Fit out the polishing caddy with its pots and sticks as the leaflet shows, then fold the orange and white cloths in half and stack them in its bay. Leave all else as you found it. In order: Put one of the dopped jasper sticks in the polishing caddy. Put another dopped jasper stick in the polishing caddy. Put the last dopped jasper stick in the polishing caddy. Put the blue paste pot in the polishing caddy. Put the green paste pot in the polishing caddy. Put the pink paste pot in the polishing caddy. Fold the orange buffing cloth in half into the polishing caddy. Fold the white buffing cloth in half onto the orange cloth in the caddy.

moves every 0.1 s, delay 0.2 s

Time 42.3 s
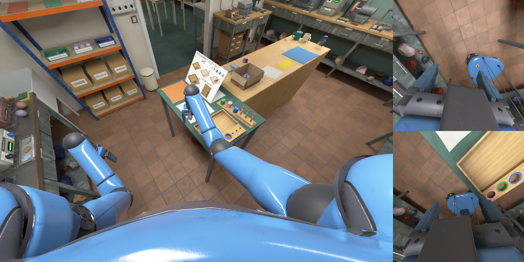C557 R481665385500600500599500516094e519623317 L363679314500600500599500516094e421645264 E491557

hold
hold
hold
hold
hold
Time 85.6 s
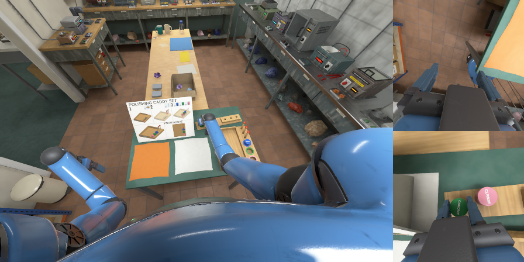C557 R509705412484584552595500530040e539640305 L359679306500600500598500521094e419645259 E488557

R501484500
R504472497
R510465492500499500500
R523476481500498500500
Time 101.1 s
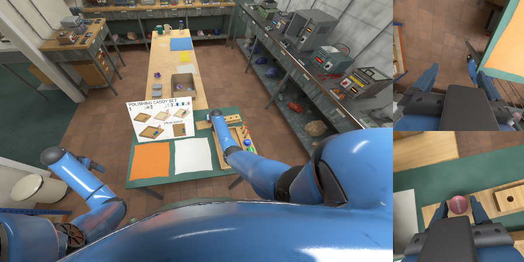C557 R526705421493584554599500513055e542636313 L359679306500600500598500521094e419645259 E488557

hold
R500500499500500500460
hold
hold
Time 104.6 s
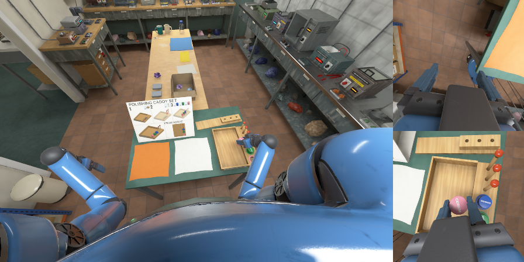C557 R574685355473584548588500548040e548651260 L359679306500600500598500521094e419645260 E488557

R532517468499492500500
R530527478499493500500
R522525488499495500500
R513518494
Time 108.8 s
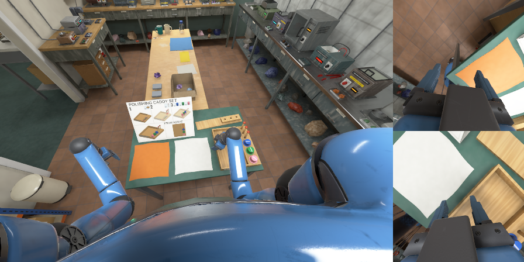C557 R521693355476595520543492590055e549651266 L378685322500600500564500577077e427647262 E488557

R446505492497489495500 L514510512500484500500
R446505491497489494500 L514510512501484500494
R446505492497489494500 L514510512501484500500
R447505491497489495496 L514510512500484500494
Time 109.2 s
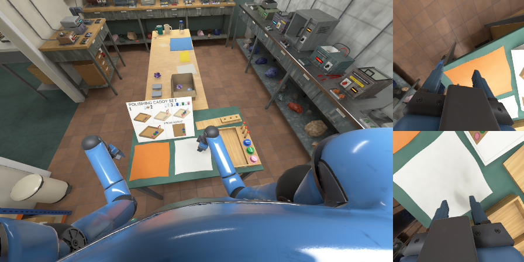C557 R500695352481597513529493595052e544650274 L383689326500600500546500589066e429647263 E488557

R447505491497489495500 L514510512500484500500
R447504491497489495500 L514510512500484500494
R447504491498489494500 L514510512500484500500
R448504492498489494500 L515510512501484500494
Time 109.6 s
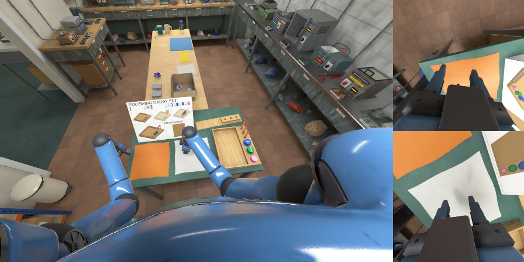C557 R476697348489599506512495599048e531647284 L390694332500600500523500597054e430647264 E488557

R449504492497490495500 L514510511501485500500
R454503493497490496497 L513509509500486499500
R466502494498493497500 L509507507500489499500
R479501496499496498500 L506504505500493500500
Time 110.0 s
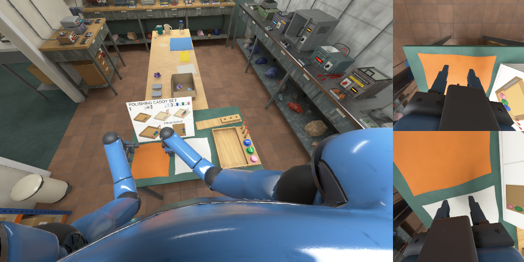C557 R451700344498600501494499600048e514638293 L397699337500600500496500600047e432646266 E488557

R491500498
L502499500501500500497
L501499500501500500497
R500500500 L500500500500500500500
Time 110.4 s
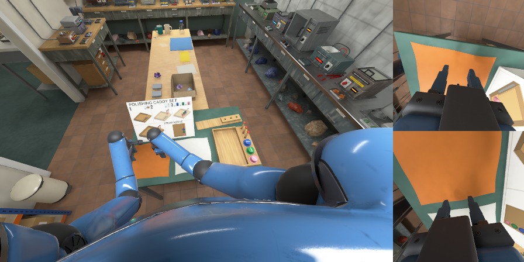C557 R446700343500600500490500600045e509635295 L398700339500600500490500599047e432646266 E488557

hold
R500500500500499500500
hold
hold
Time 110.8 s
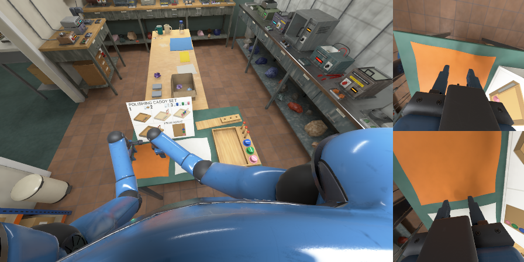C557 R445700343500600500490500599045e509635295 L398700339500600500490500599044e432646267 E488557

hold
R499504498 L500503497
R498509496 L498509495
R496517493 L496518492
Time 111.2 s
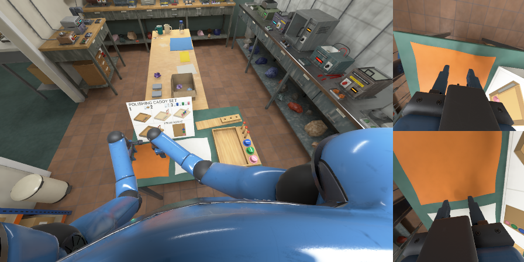C557 R445701343500600500489500599045e508635295 L398701338500600500490500599044e432646266 E488557

R495524491 L496524490
R496526493 L497526492
R498523497 L499524497
R500517500 L500517500
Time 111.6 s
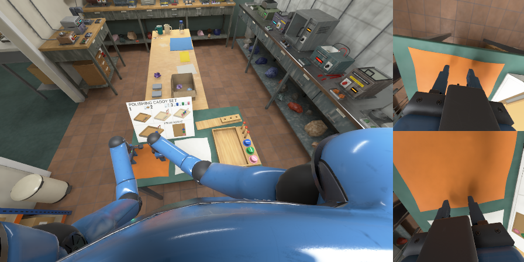C557 R444712340500600500489500599045e507634294 L396712335500600500490500599044e432647264 E488557

R501511500 L501510500
L501505500
R501505500
hold
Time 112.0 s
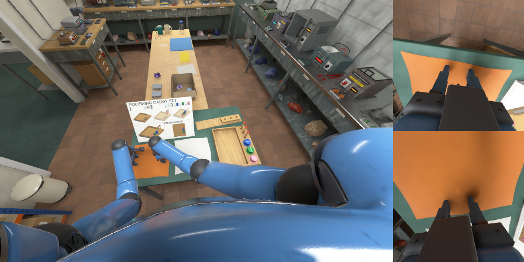C557 R443715341500600500489500599044e504632296 L396715336499600500490499599044e431647265 E488557

hold
R501505500500500500490 L500505500500500499490
R501505500500501500490 L500505500500501499490
R501505500500501500490 L500504500500501499490
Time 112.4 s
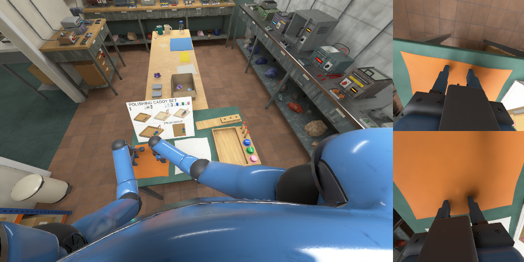C557 R443715341500600500490500599044e505632296 L396714336500600500490500599042e432647265 E488557

L500504500500501500490
R501505500500501500500 L500505501500501500490
R501505501500501500490 L500504501500501499490
R501505501500501500490
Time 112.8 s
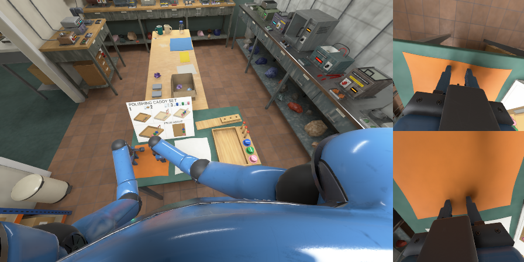C557 R443715341500600500491500600036e505633296 L396714336499600500491500600034e432647265 E488557

R500505501500501500490 L500505501500501500490
R501505501500501500490 L500505501499501500490
R501505501500500500490 L500504500499500499490
R501505501500500500490 L500504500500500499491
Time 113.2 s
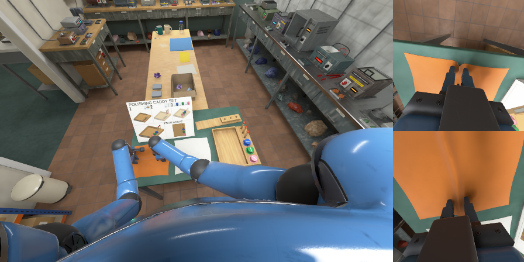C557 R443715340500600500492500600020e505633296 L396714336499600500492500600018e432647265 E488557

R501504501500500500490 L500504499500500500495
R501503501500500499494 L500503499499500500495
R501500501500500499495 L500500500
R501495500 L500494500
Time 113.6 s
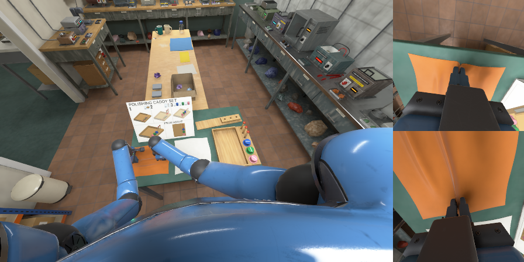C557 R443714340500600500492500600004e505633296 L396714336500600500492500600003e432647265 E488557

R501488500 L499488500
R501485499 L500485500
R501486499 L500486499
R501491499 L500491499
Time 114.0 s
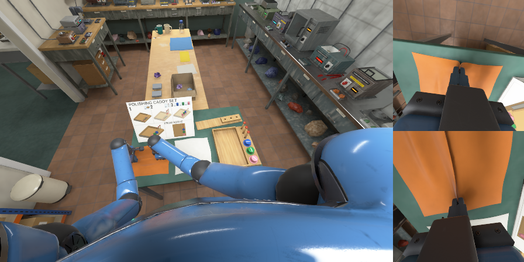C557 R444710340500600500492500600003e507634294 L397710335500600500492500600003e433647264 E488557

hold
hold
hold
hold
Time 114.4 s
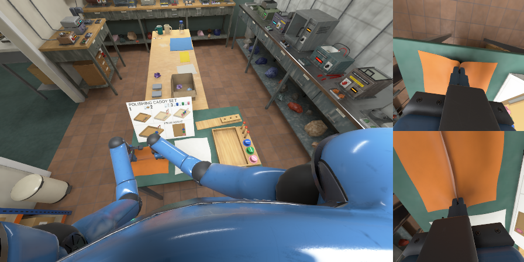C557 R444708340500600500492500600003e507634294 L396708335500600500492500600003e432647264 E488557

hold
hold
R500493500501500500500 L500493500502500500500
R500484501503500501500 L500484500503499500500
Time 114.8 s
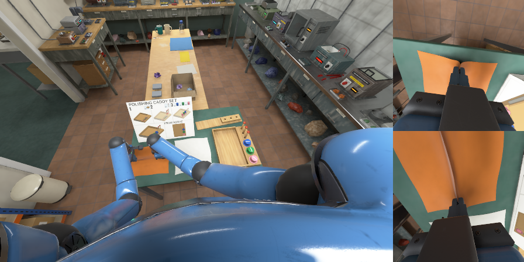C557 R444708340500600500492500600003e507634294 L396708335500600500492500600003e432647264 E488557

R500472501505499501500 L500471500505499501500
R501461500507499500500 L500460500507499501500
R501455500508499500500 L500455500508499501500
R501457499508499500500 L500457500508499501500
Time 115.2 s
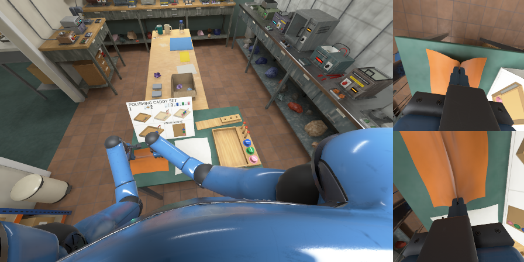C557 R444694340499600509491491599003e510637290 L396693335499600509491491599003e434648260 E488557

R500467500506499500500 L500468500506499500500
R500480501504499500500 L500481500503499500500
R500491501 L499491501
hold
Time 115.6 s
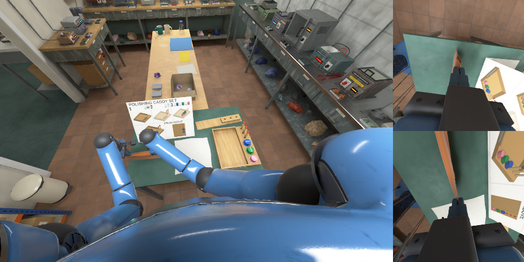C557 R444681341498598517490483598003e511638288 L396681335498599517490483598003e434649259 E488557

L500500501
L500500500501500500500
hold
hold
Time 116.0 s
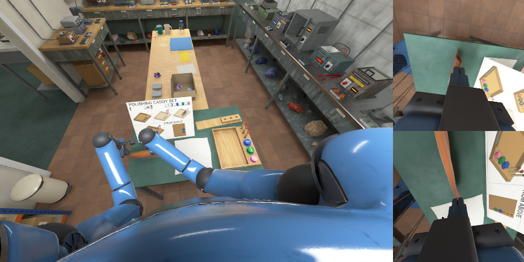C557 R444681340498599517489483598003e511638288 L396681335498598517490482598003e434648259 E488557

hold
R500500500 B501501496
B503503485
B506505470
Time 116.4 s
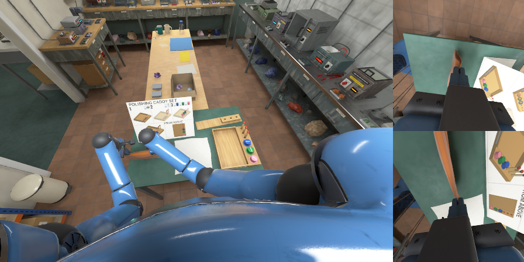C557 R444681341498598517489483598003e511638288 L396681336498598518490482598003e434649259 E488557

B509506455
B512508443
B513509436
B514510432
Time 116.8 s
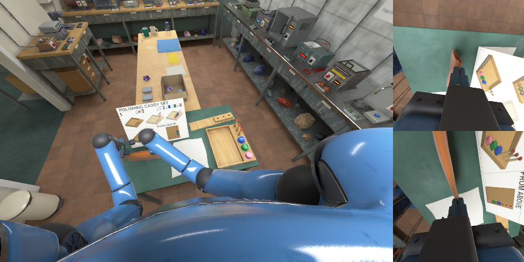C557 R444681341498598517489483598003e511638288 L396681336498598518490482598003e434649259 E488557

B514510433
B512509437
B510508445
B508506458
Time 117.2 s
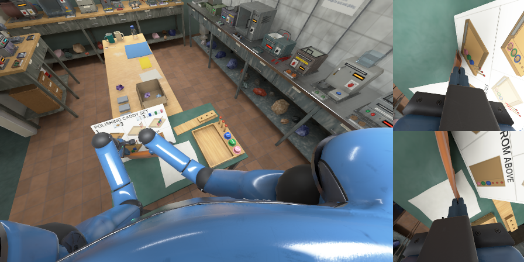C557 R444681340498599517489483598003e511638287 L396681335498598517490483598003e434648256 E488557

B506504472
B503502487
hold
L500499499500500500500
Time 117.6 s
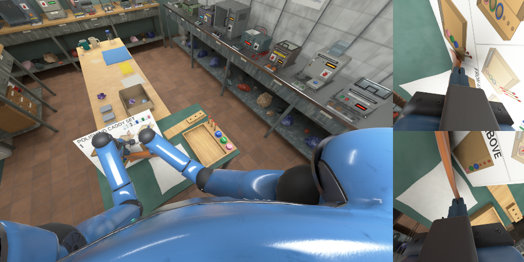C557 R444681340498599517489483598003e511638287 L396681335498598517490483598003e434648258 E488557

hold
hold
hold
hold
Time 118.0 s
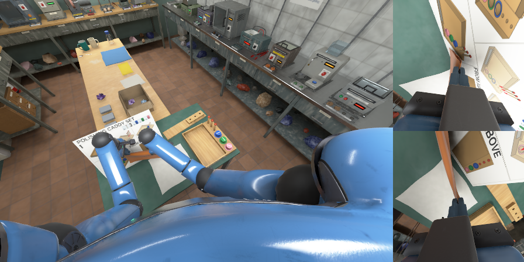C557 R444681341498599517489483598003e511638288 L396681336498598517490483598003e434648259 E488557

R507500501501502500500 L507500504501502500500
R515499501502505500500 L515500508502505500500
R527499502503508500500 L527499515504508500500
R538500503504511500500 L539499522506511500500
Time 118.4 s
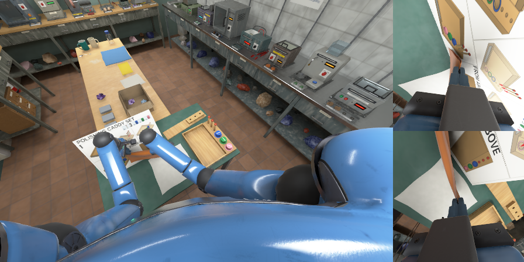C557 R447681341499598519493481598003e513640287 L400681337499598519493481598003e435649259 E488557

R545500504504514500500 L546499526507513500500
R547499504504515500500 L548499527507514500500
R545499505504514499500 L548499527506514499500
R543500505503514498500 L548499527506514498500
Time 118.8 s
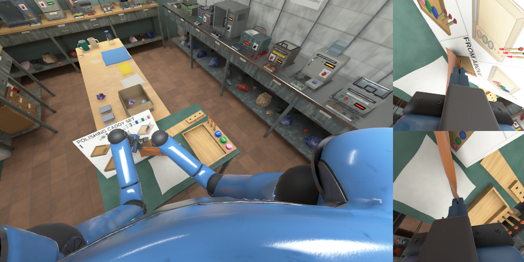C557 R467681343503597525515475596003e525646282 L421681350504596528514471595003e438649259 E488557

R542500504503514498500 L548499527505514498500
R542499504503514499500 L548499527505514498500
R542499505503514499500 L549498527505514498500
R541499505503513499500 L550498525505514498500
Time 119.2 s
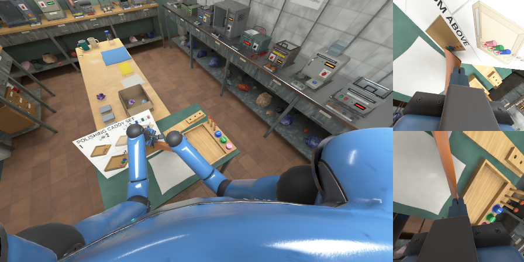C557 R484680345510596528532471590003e535649277 L440681360512594533531465588003e442648264 E488557

R540499505502513498500 L550498525505514498500
R539500505502513498500 L550499525505513497500
R538500505502513498500 L550499524504513497500
R537499505502513498500 L549498523504513497500
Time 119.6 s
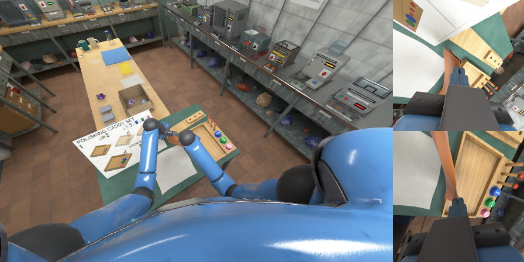C557 R502680347517594528549467581003e541650272 L462680372522591536547458578003e446645272 E488557

R536499505502513498500 L549498523504513496500
R535499506503513498500 L549499523504513496500
R533499506502512498500 L546498521504512497500
R529499505501511498500 L542498518503511497500
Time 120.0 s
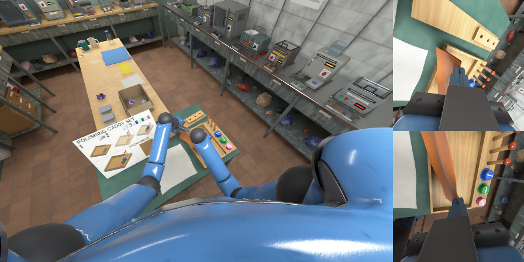C557 R520680350525593527564463567003e545651270 L486680383534587535560451563003e451640283 E488557

R525499505502510498500 L538498516503510497500
R523499505502509498500 L534498515503509497500
R522499505501508498500 L533499514502508497500
R522500505501508498500 L531500513502508497500
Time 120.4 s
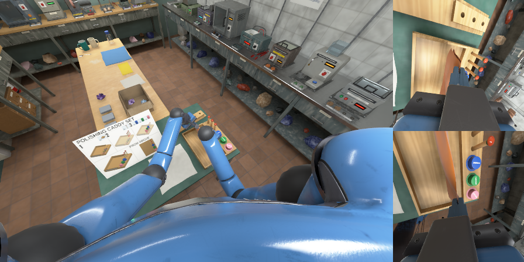C557 R531680352532592525573460556003e546651269 L503680390543584533567446552003e457634292 E488557

R520505504501507498500 L529504512503507497500
R516512503502506497500 L523511510503506497500
R508518501502504496500 L512518504503504496500
R499521498503501496500 L500521499502501496500
